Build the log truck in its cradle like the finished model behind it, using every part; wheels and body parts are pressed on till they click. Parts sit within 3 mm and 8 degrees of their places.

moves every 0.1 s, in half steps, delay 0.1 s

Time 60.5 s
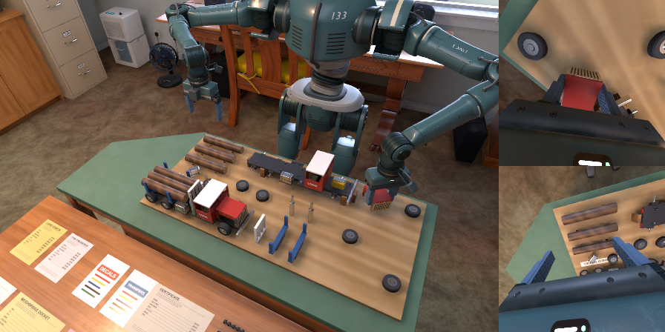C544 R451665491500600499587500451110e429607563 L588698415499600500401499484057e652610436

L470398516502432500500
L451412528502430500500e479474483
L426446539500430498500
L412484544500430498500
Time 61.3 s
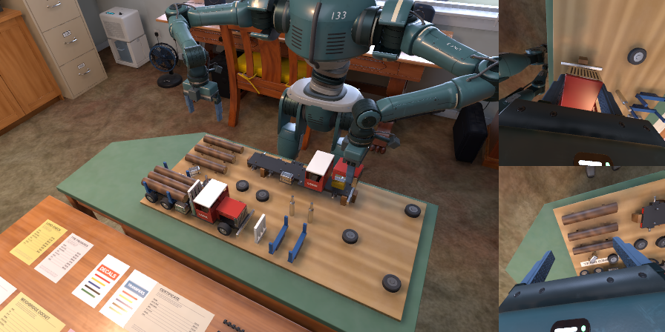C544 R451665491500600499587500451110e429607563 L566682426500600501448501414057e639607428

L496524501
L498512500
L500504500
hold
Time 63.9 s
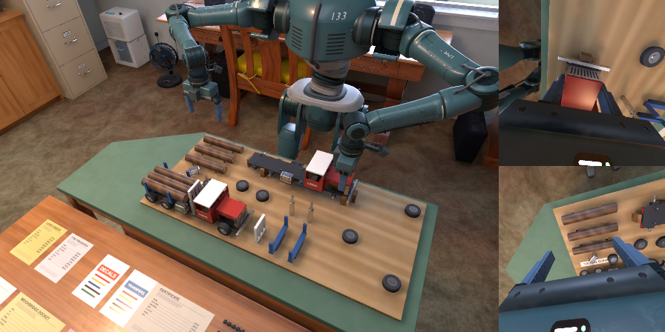C544 R451666491500600499587500451110e429607563 L563691428500600501452500412057e634611426

hold
L500496500502500502510
L500496500502500502506
hold
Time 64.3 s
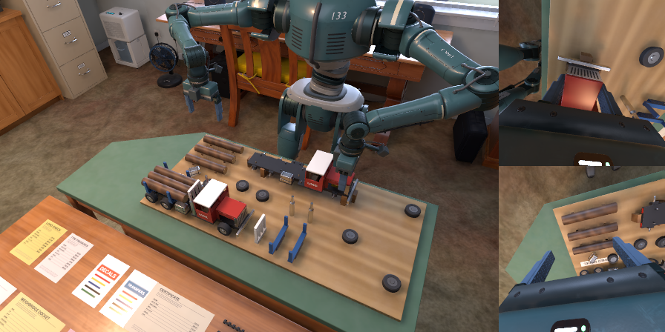C544 R451665491500600499587500451110e429607563 L563691428500600500452500412057e634611426

hold
hold
hold
R498504498500502500460 L502496502
R494516482498512502460 L500484502
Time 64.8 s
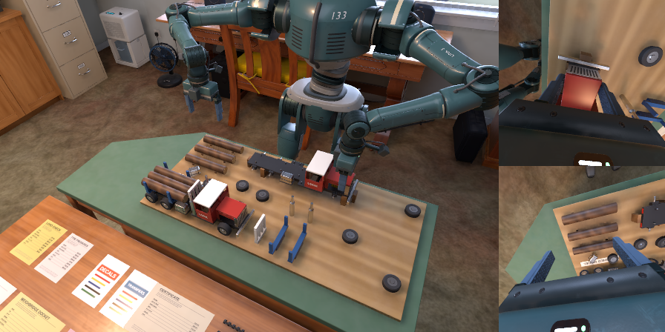C544 R451665491500600499587500451110e429607563 L563690428499600500452500412063e635611427

R489534467493524505460 L502468498500502500500
R481552447490538508460 L513452495500512500500
R476564433487548512460 L533448489500528500500
R473570427487552512461 L566456480500554498500
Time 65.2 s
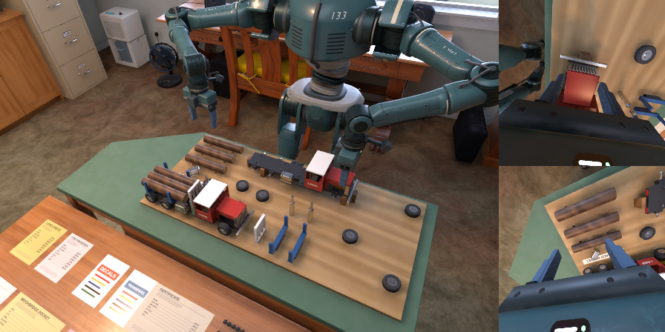C544 R448672484496600496578500437079e429609558 L564684428499600501449500414063e637609427

R473572427489554514500 L594466473500576498500
R474572425490554516500 L607472470500586500500
R475568427490552516500 L607474468500590500500
R478556440491542512500 L607474468500590498500
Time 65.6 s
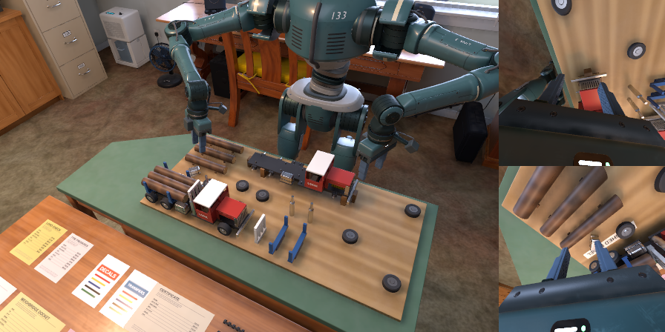C544 R443687469484598492549501413043e430617544 L581676423499600501415500447063e654605437

R483542457494530511500 L609472469500592498500
R491522477496518507500 L609472469500590498500
R498508491 L605474470500588498500
R498502498 L587480476500574500500
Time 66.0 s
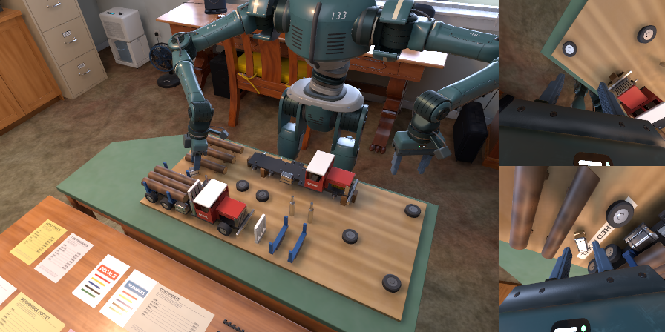C544 R439696460475597493527500404040e434622533 L604670416499600501400499509063e669604453

L564484481500556500500
L533492489500530500500
L511498496
L502500500
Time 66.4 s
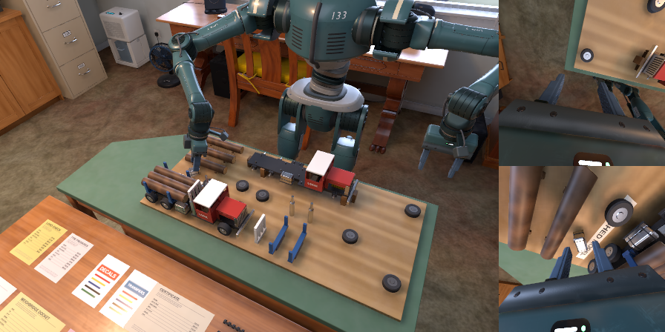C544 R439696459475596492526499404040e434622533 L618666412499600501412499548063e674604461

hold
L500500500
R496510499500498500500
R490520500502494500500
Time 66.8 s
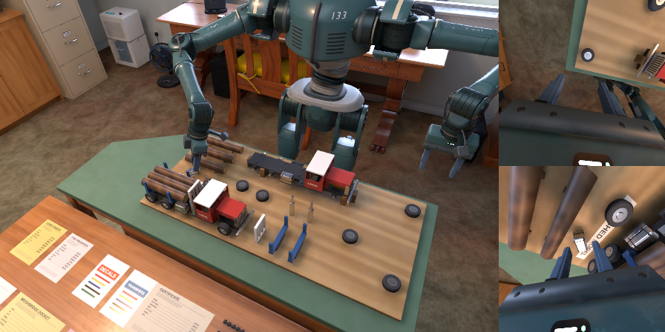C544 R439696459475596492527499404040e434622533 L618666412499600500412499548063e675604461

R490526500
R492526498
R494522499
R496516499
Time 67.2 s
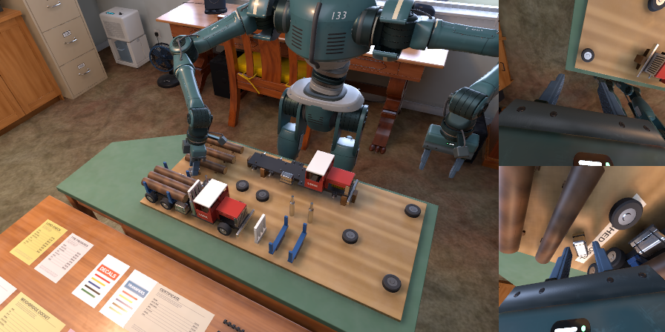C544 R437701459475597493529500404040e435624532 L618666412499600500412499548063e674604461

R498508500
hold
hold
R500500500498500500470
hold
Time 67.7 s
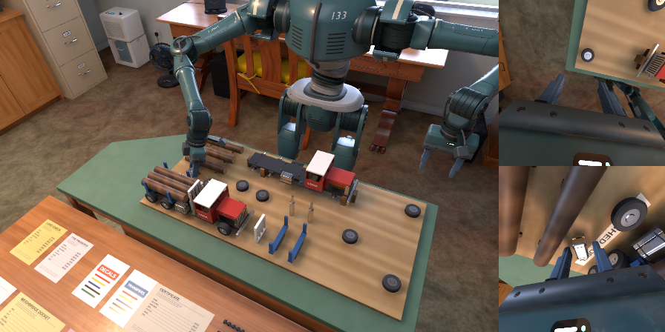C544 R437703459475596493529500404040e435625532 L618666412499600500412499548063e674604461

R500500500500500500500
hold
hold
hold
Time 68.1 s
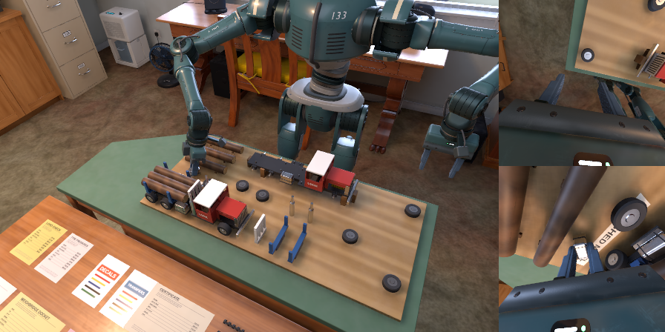C544 R437703459475596492529500404021e435625532 L618666412499600500412499548063e674604461

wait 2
R500484500
R504462501500502500500
R520426500500514500500
R547406500500524500500e494462489
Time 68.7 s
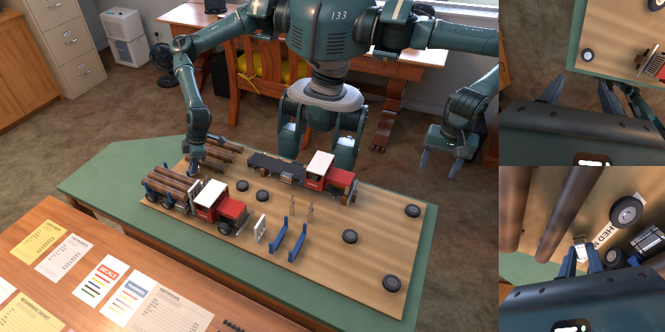C544 R437699459475596492529500404021e434624533 L618666412499600501412499548063e674604461

R584422498500530500500
R613458496500530500500
R630486496502530498500
R634496497500530498500
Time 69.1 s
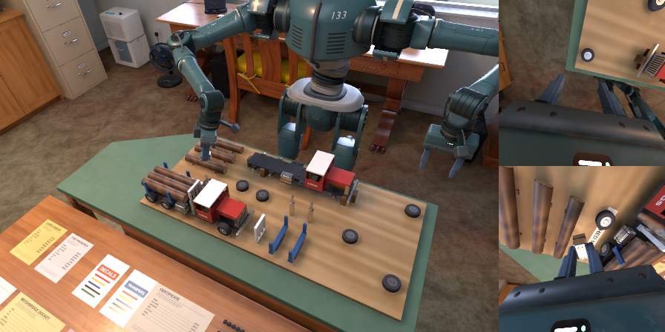C544 R453685459474596497510499400021e435619527 L618666412499600500412499548063e674604461

R635500499500530500500
R633500499500530500500
R634500497500532500500
R634500497500532498500e571514419
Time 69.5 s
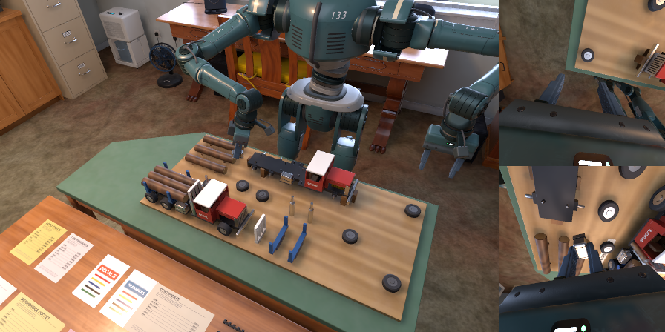C544 R481684458474597503488499401021e445624512 L618666412499600500412499548063e674604461

R634500497500530498500e573490418
R632500496500530500500e583486420
R632506496500530500500e592492428
R625514499498528500500e593494439
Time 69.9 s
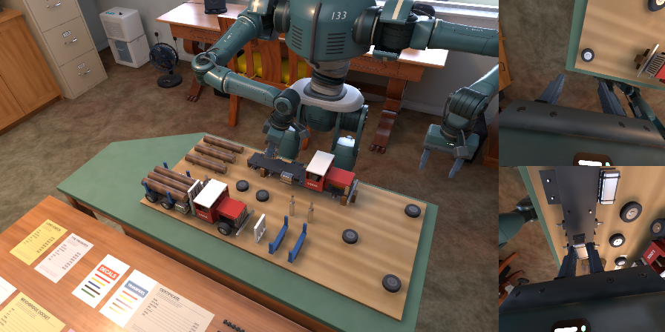C544 R509684458475597508467500406021e461625495 L618666412499600500412499548063e674604461

R588524499498522500500e567504464
R545532500498514498500
R513526499
R502514500
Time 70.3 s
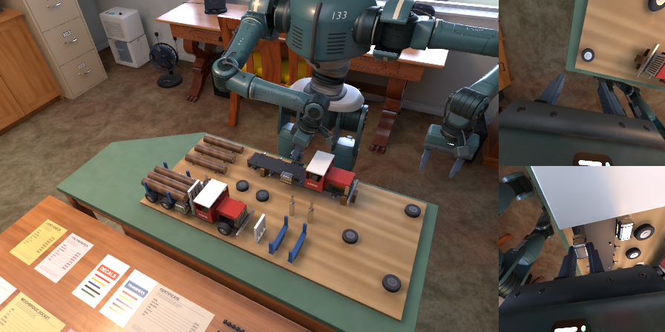C544 R528688457477597512453499412021e475626486 L618667412499600500412499548063e674604461

R500504500500500500500
hold
hold
hold
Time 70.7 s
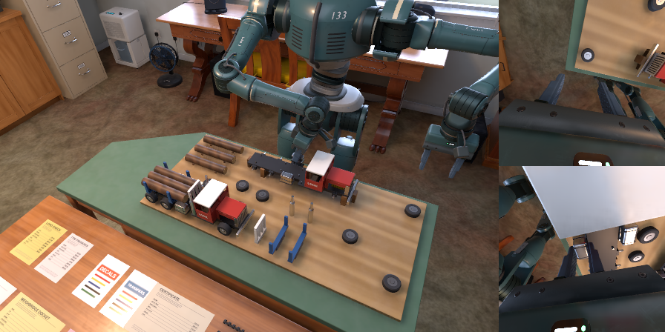C544 R529691457478597512451499413021e476627487 L618666412499600500412499548063e674604461

hold
R500504500
R500506500
R498510500
R498512502
R498514502
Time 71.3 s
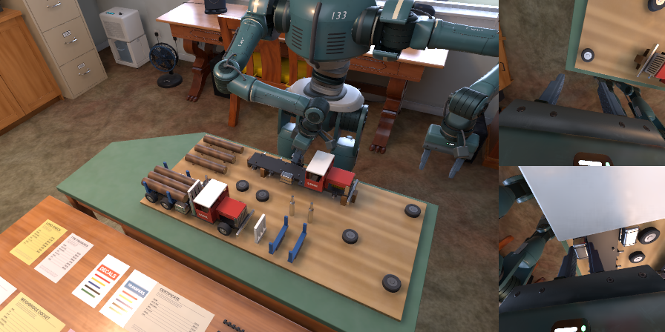C544 R529691457478597512451499413021e476627487 L618666412499600500412499548063e674604461

R500516500
hold
hold
hold
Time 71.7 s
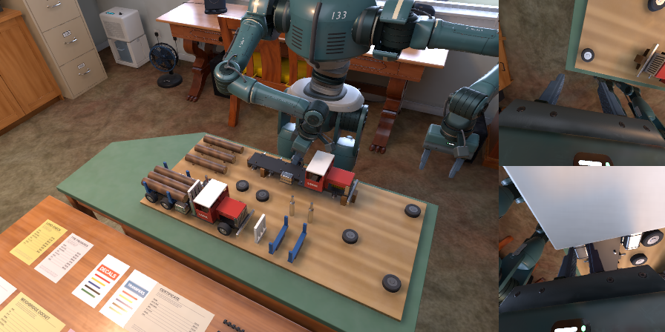C544 R528694458478597512451499413021e476628487 L618666412499600500412499548063e674604461

R500520500
R500534500
R500536500
hold
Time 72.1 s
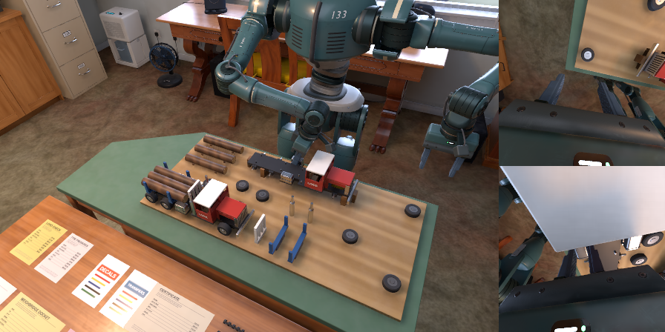C544 R529694458477597511451498413021e477628487 L618666413499600500412499548063e674604461

hold
hold
R498514500
R498496500
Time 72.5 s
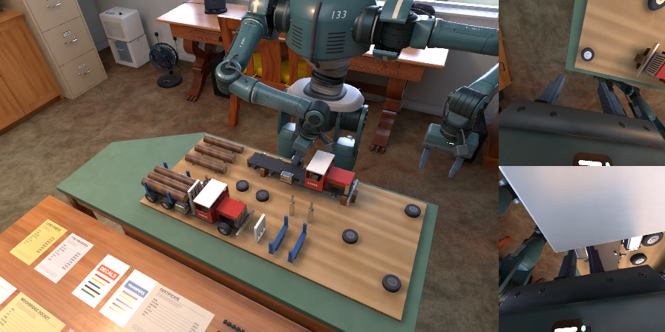C544 R529694458476597511451498413021e477628487 L618666413499600500412499548063e674604461

R498492500502500498500
hold
hold
hold
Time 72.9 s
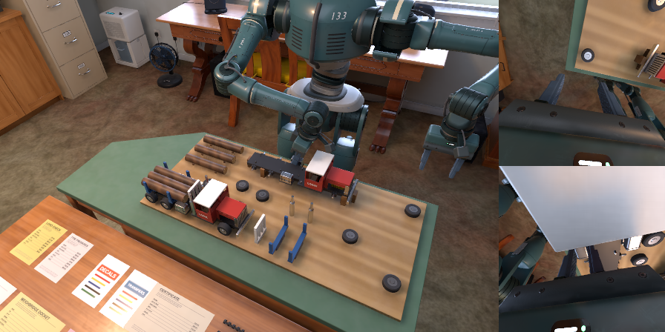C544 R528694458478597513451501413021e476628487 L618666412499600501412499548063e675604461

R502494498
R502494498498500500510
R502494498498500500507
hold
hold
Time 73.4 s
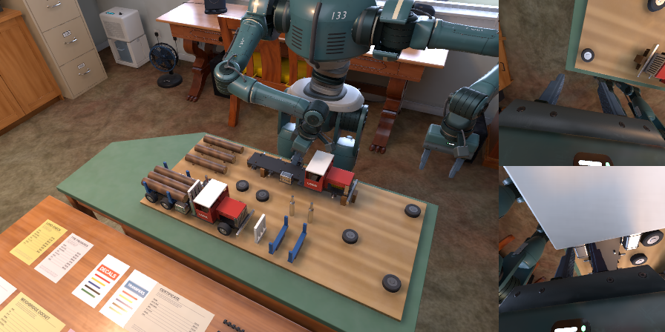C544 R529693457478597513451501413028e476628487 L618666412499600500412499548063e674604461

R500500500
R502486498
R506470493498500500500
R500464471495500493500
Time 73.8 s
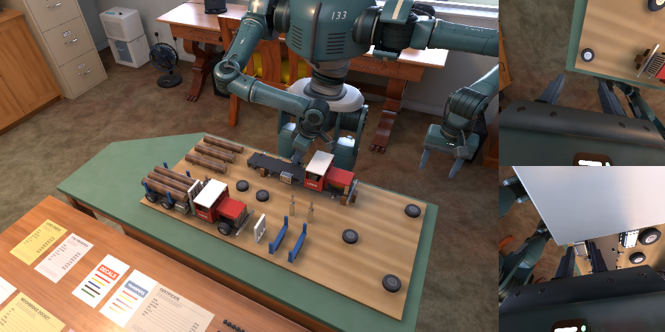C544 R529691457478597512451500413028e476627487 L618666412499600500412499548063e674604461

R492466445493500486505
R479476420488500479500
R474484404484500472500
R470488395482500469500
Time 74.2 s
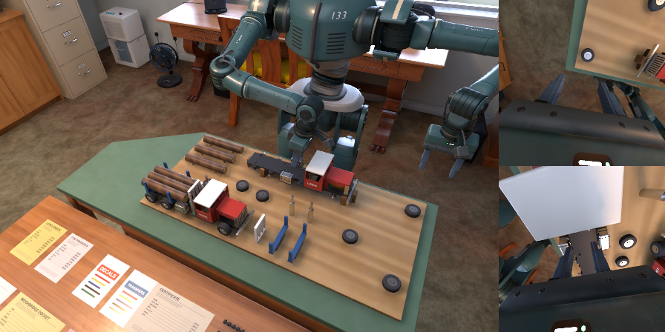C544 R527685444489599506451500413033e474624487 L618666412499600500412499548063e674604461

R468488395482500469500
R468488393482500469500
R469488397482500469500
R475490417485500474500
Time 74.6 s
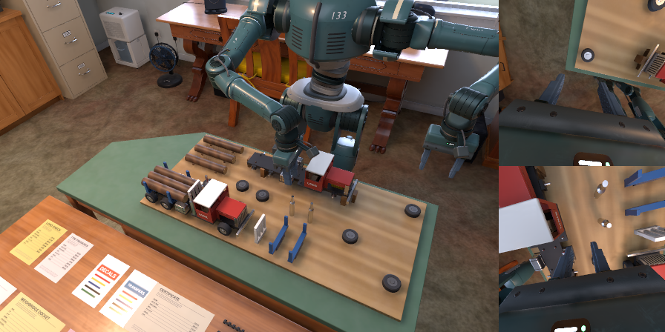C544 R520682422512599494451500413033e471623488 L618666412499600500412499548063e674604461

R482494441488500481500
R493498468
R499500485
hold
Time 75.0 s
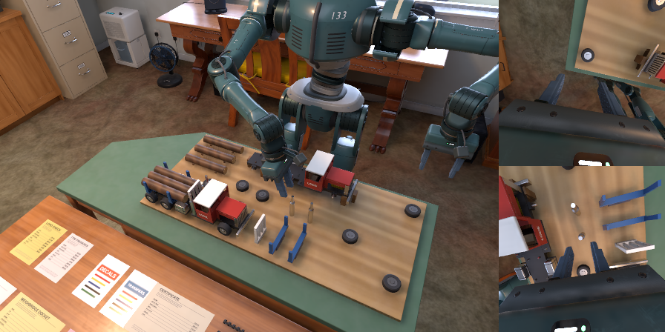C544 R517681412523597487452500413033e473624487 L618666412499600500412499548063e674604461

hold
hold
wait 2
R500502502
hold
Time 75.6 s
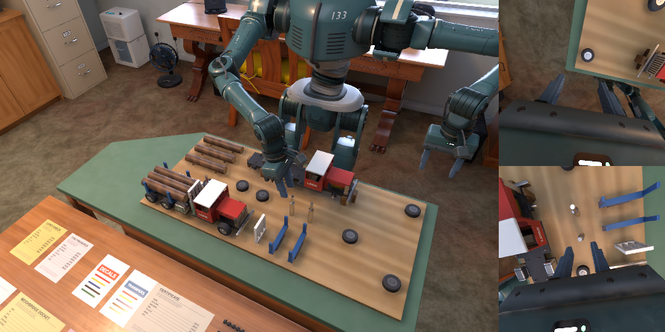C544 R517681411522597487452499413033e473624487 L618666412499600500412499548063e674604461

hold
hold
R502510500
R504524501
R509544498
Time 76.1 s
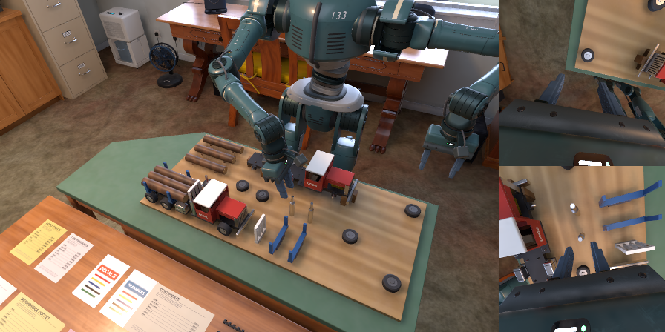C544 R517682412522597487452500413033e473624487 L618666412499600500412499548063e674604461

R514556493
R516564491
R516560491
R511544496
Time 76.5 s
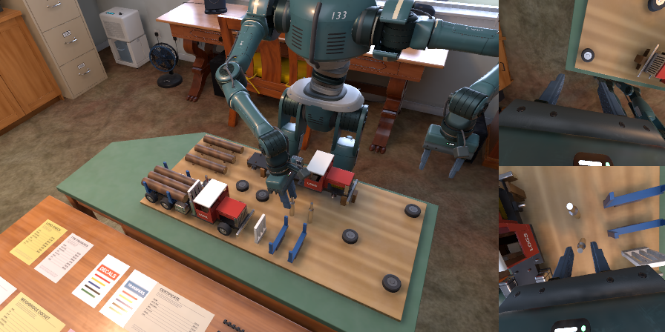C544 R520694410522597487452500413033e478629486 L618666412499600500412499548063e674604461

R507524497
R500510498
hold
hold
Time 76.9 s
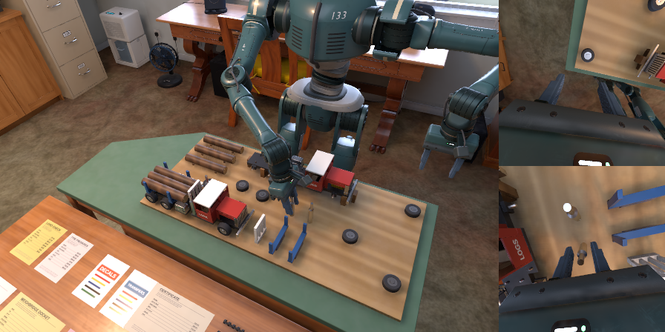C544 R521699410522597487452500413033e482632486 L618666412499600500412499548063e674604461

R500500500500500498474
hold
R500500500500500500500
hold
hold
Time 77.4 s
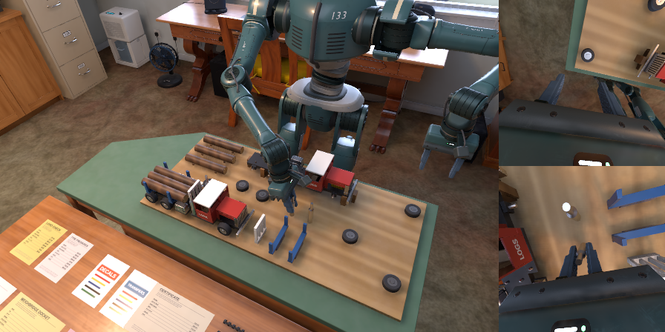C544 R521699410523596487451500413015e482632486 L618666412499600500412499548063e674604461

hold
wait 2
R500482500
R499464504
R494454527
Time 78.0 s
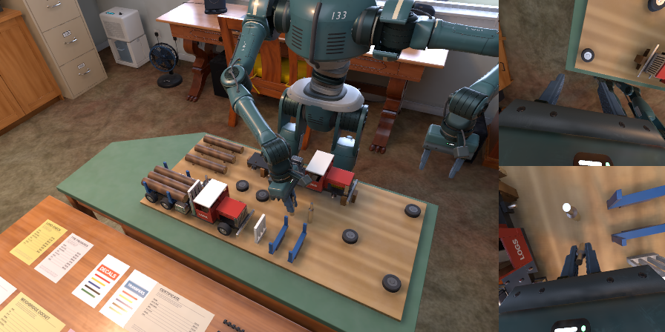C544 R521698410523597487452500413014e482631486 L618667412499600501412499548063e674604461

R490456557
R495454579
R510454586
R537454582
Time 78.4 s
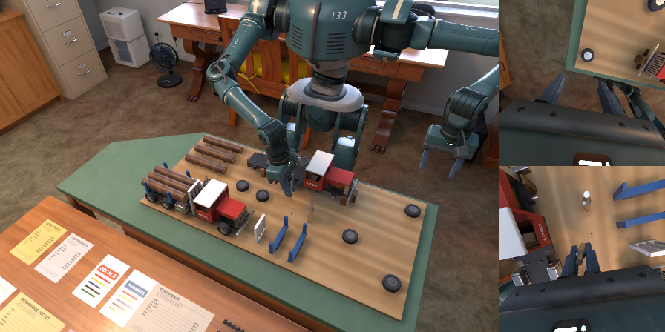C544 R520688419523596486451499413014e469629491 L618666412499600501412499548063e674604461

R559460566
R550486535
R527514508
R511522496
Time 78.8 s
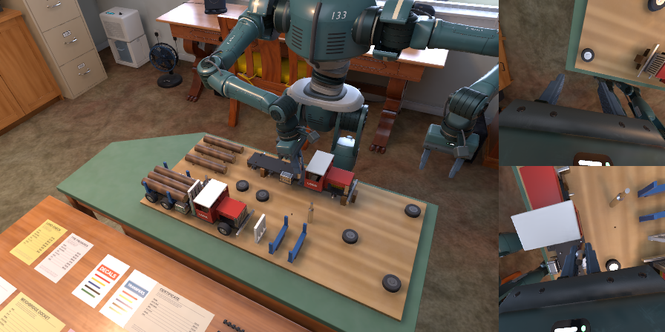C544 R529681433522597487452499412014e463627494 L618666412499600500412499548063e674604461

R505512497
R502504498498500500500
hold
hold
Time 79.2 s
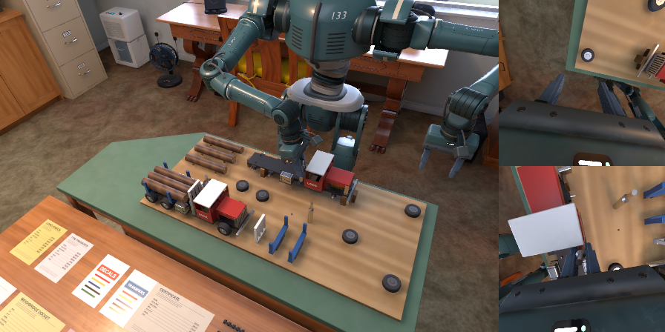C544 R530684432523596487452500413014e465628493 L618666412499600500412499548063e674604461

R500500500
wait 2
R500504500
R500510502
R500512502
